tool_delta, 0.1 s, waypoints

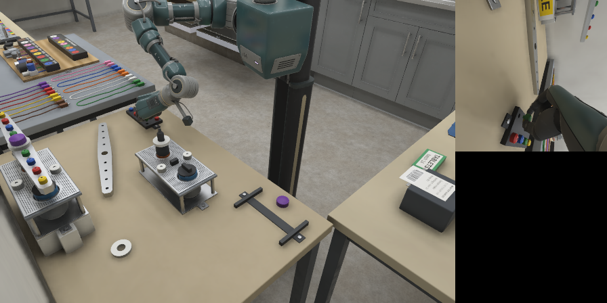R -291 618 1018, -34 70 63, -88 1 -48, 4, tips 16 33 124, 16 60 126, 7 43 68, -10 41 61, -21 40 55. Base. Camera 1458, -1 60 80, 100 1 0

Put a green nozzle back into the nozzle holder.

R509499511498500502496t500505498i501495498m500500501r500500500l500500500 B500500500
